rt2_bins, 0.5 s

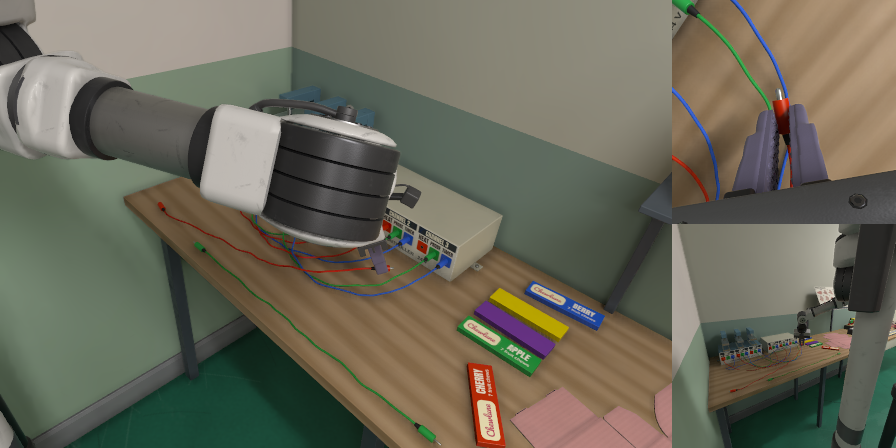R 696 -170 87, 28 -23 -93, -64 -77 0, 10. Base. Camera 152 -550 631, 61 55 -58, 70 -71 6

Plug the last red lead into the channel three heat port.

0 169 131 126 128 129 199 255 128 128 128
